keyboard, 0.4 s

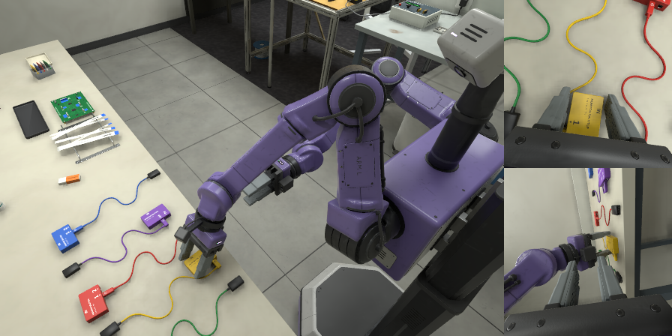R -12 632 511, -78 9 -61, 6 100 7, 30. L -150 705 359, -36 87 -35, -69 0 72, 53. Camera 727, -1 72 69, 100 1 0

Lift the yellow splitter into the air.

L> x40
